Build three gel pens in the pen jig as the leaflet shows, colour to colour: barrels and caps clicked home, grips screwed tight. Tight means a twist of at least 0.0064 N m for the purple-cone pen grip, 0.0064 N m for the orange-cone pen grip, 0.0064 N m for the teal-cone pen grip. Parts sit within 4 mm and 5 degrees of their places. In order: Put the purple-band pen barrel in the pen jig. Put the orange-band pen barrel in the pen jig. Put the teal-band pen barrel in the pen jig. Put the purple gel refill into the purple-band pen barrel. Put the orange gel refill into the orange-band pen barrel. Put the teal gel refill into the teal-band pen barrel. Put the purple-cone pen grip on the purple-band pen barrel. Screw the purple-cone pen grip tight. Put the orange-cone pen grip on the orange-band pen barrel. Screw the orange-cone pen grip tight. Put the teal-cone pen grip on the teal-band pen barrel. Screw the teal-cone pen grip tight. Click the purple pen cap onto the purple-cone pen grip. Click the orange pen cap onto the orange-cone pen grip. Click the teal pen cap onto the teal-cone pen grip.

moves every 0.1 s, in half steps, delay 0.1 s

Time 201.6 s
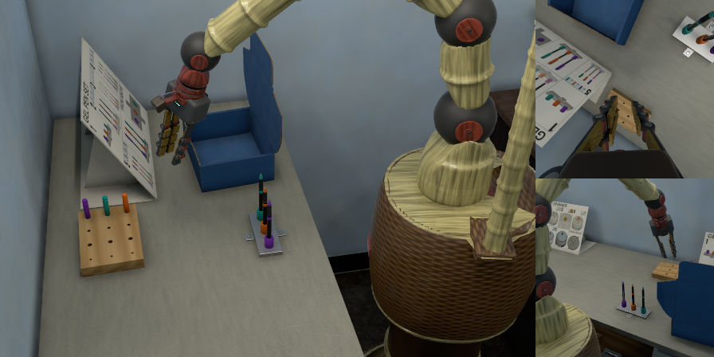C538 R437741584470595508574529439027e545617573

R391524499527452485500
R394526500530452476500
R402526500530456474500
R414528500530462474500
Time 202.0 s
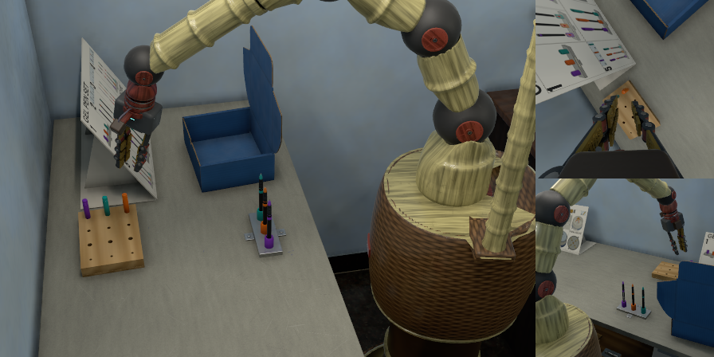C538 R414746584480596519593524474027e523633570

R421528501530464474500
R424532501527466476500
R428540503524468476500
R433550503520470481500
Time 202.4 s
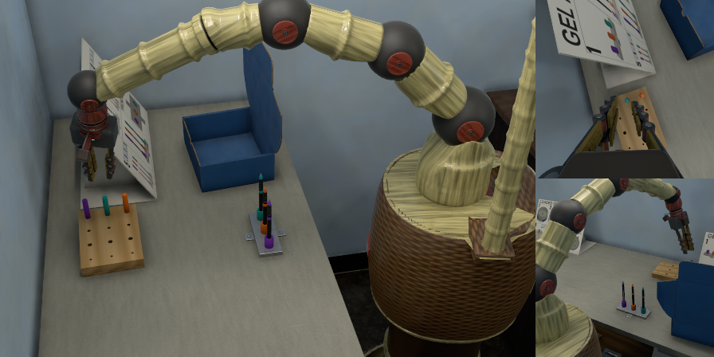C538 R398753583492594534600508501027e504656564

R442560503514474486500
R463554502509482494500
R486538503504490499500
R501514501
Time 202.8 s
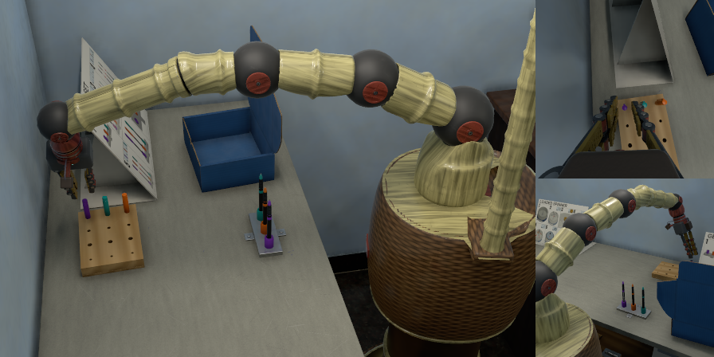C538 R388765583494591540599500514027e495675562

R504502501
hold
hold
hold
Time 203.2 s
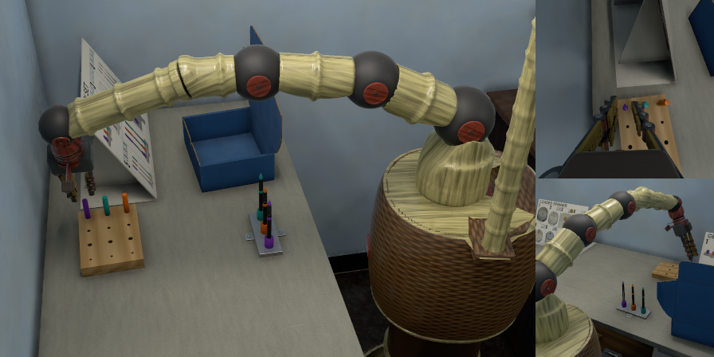C538 R388765583494591540599500515027e495676562

hold
R506494503
R508494503
hold
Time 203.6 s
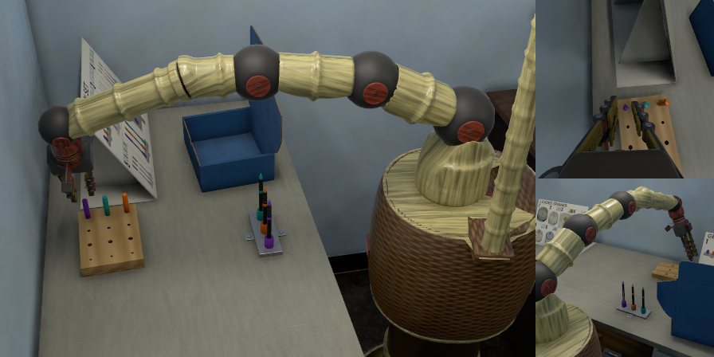C538 R389765583493591540599501515027e495675562

hold
hold
R504508501
R504520501501500499500
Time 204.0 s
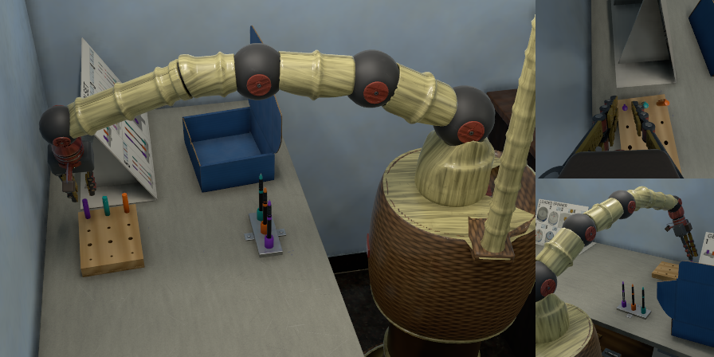C538 R389766583493591540599501515027e495675562

R506534503
R503540503
R503538503
R506530503
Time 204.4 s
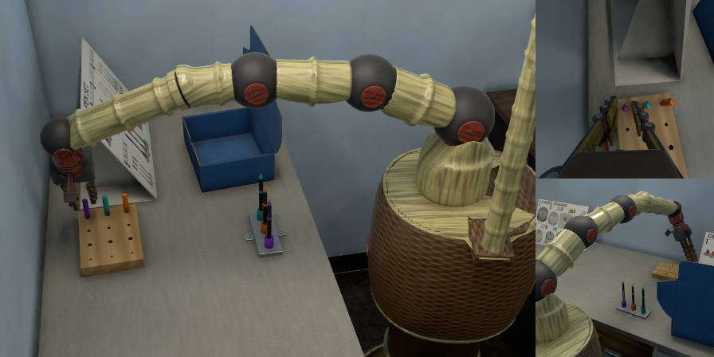C538 R389774583494591541599499515027e494681562

R506514500
hold
hold
R504496501499500501473
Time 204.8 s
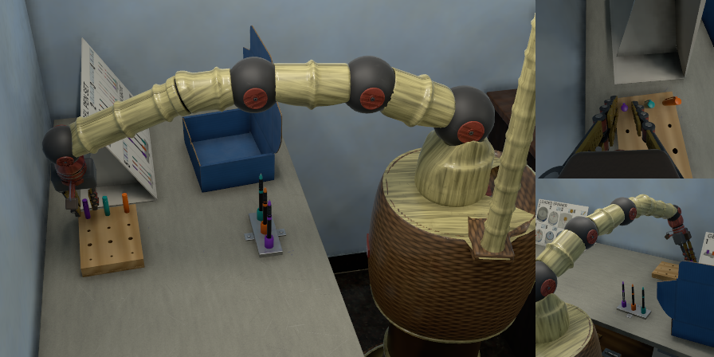C538 R389777583494591541599500515027e494682562

hold
R504496504500500500500
hold
hold
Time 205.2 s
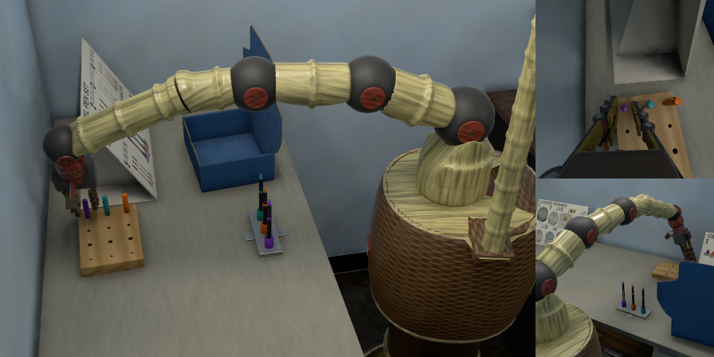C538 R389777583494591541599500515024e494682562

hold
hold
hold
hold
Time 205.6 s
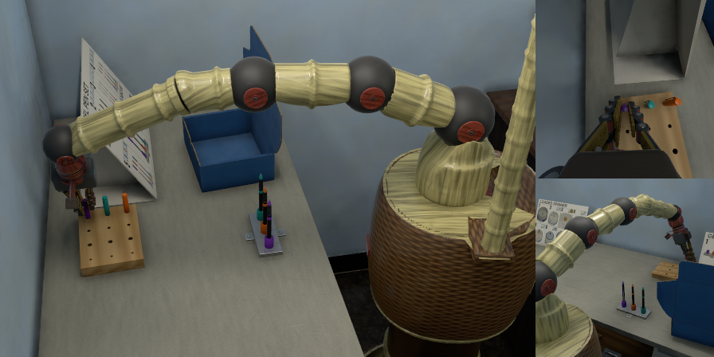C538 R389777583494591541599500515012e494682562

hold
hold
hold
R504480501
R506464500500498500500
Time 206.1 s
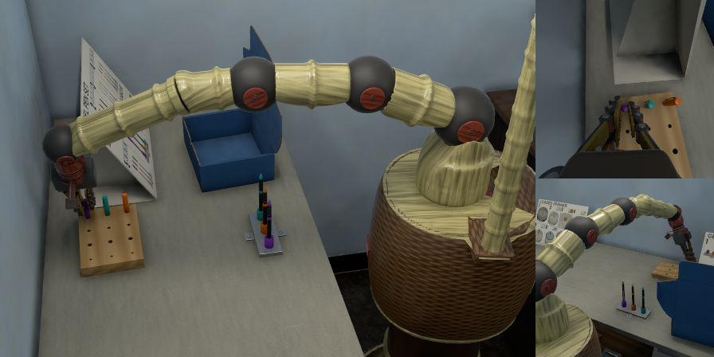C538 R389777583494591541599500515012e494681562

R511450497499494499500
R521444493497486494500
R536432485493472490500
R548418478490458487500
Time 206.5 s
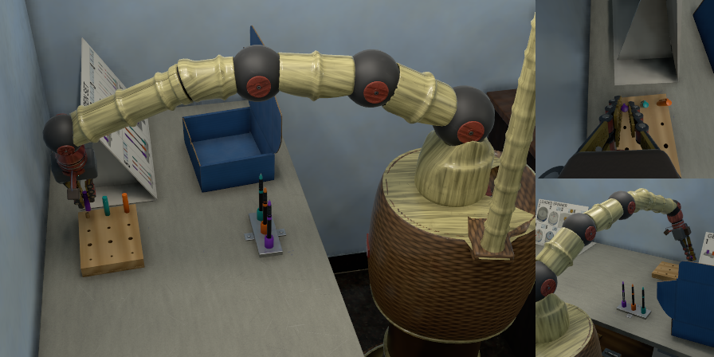C538 R391767582493592540597498522012e498668562

R558412474487450487500
R564414474486446488500
R567418474486442491500
R567422474485438495500
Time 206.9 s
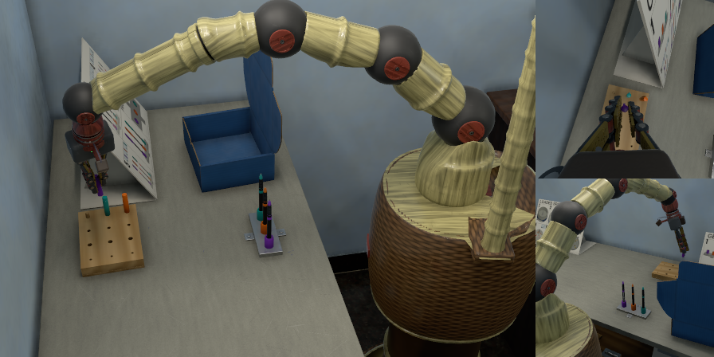C538 R403750576488595529582494557012e512643564

R568424476489436500500
R568428479491436503500
R571434481496438504500
R571438484497438506500
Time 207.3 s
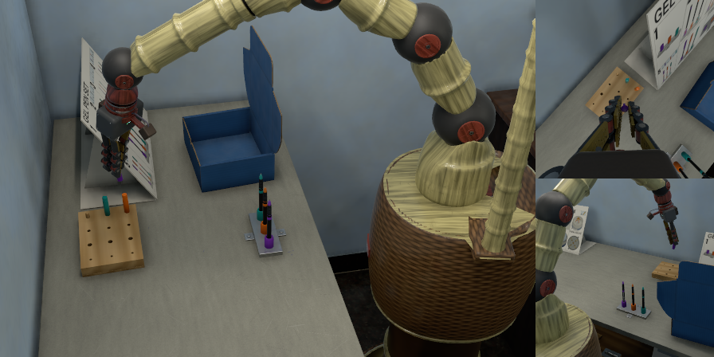C538 R417735571476596514548499588012e532623566

R574444487503436506500
R577448487507436504500
R579454487510438502500
R579458490513438499500
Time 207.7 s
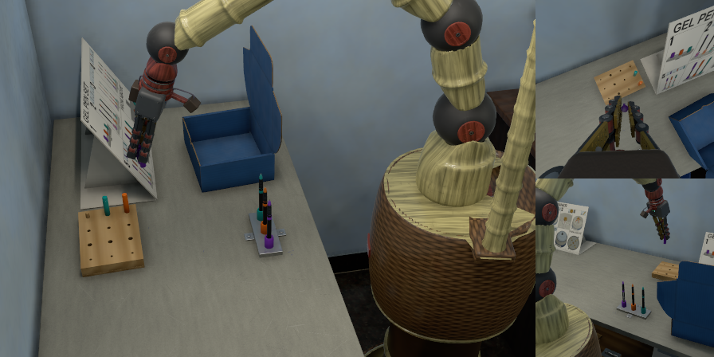C538 R433725568468595505505497600012e551611568

R579468493514438495500
R582476493516438490500
R584482494516440488500
R584486494516440485500
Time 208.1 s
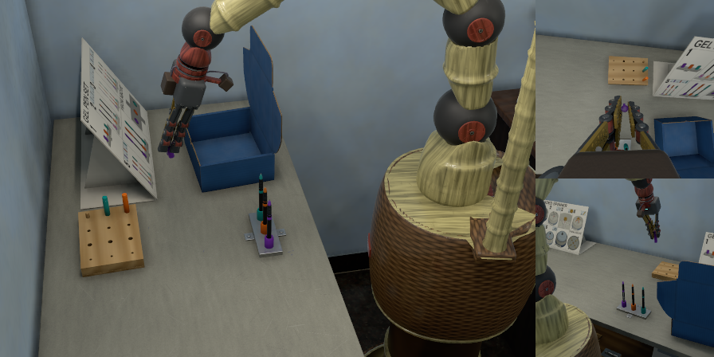C538 R450719567469595501461487591012e566605568

R584494494512440480500
R584502494507438479500
R585512493503438477500
R585518493499438479500
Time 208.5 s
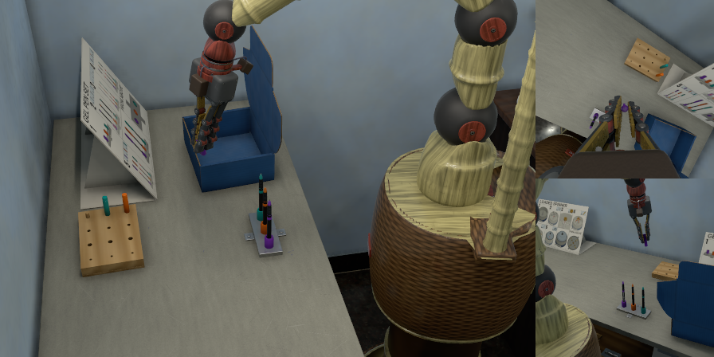C538 R467719565481598498424487564012e573602569

R586526492495438483500
R586532492492438486500
R588544490489438488500
R585552490487440493500
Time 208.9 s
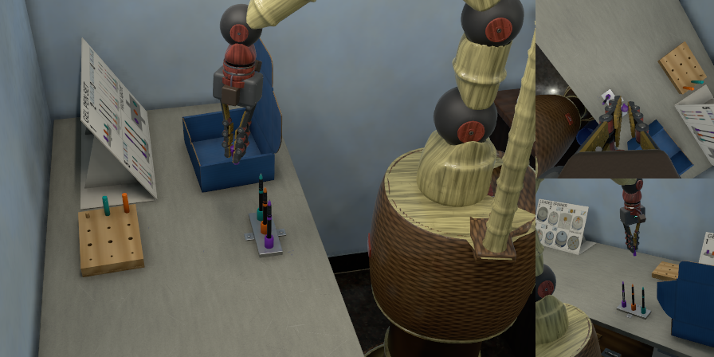C538 R484725563495599490403498525012e577602570

R575562491487448498500
R557562493490458501500
R535554496494476503500
R514540500499490501500
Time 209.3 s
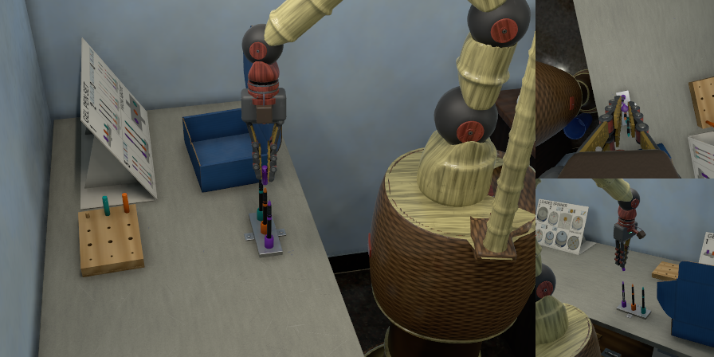C538 R498738562502598481400500491012e576604570

R504520501
hold
hold
hold
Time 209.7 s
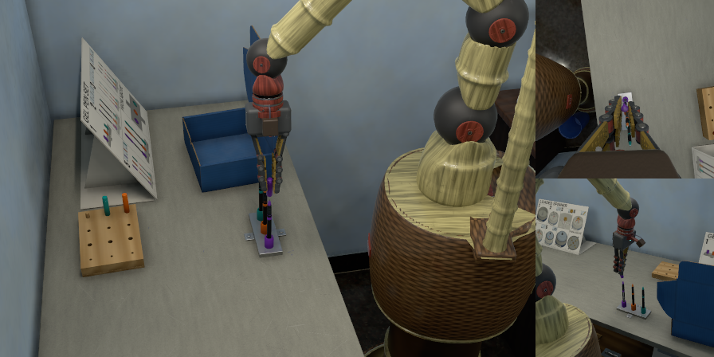C538 R499743561502598481401500489012e575604571

hold
R501502504
R501506504
R503510503500500503500
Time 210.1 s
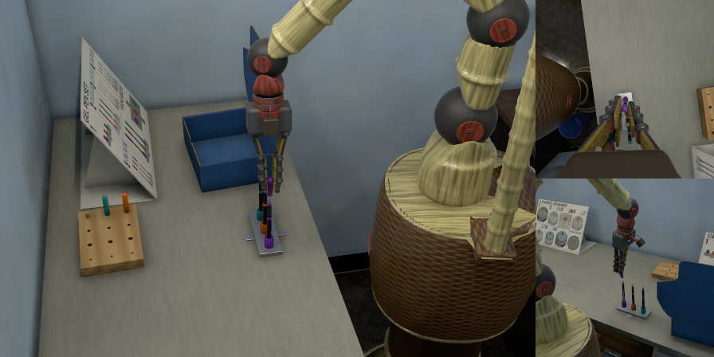C538 R499743562502598481401500489012e574605571

R503508503
R506508503
R503508503
R501510501
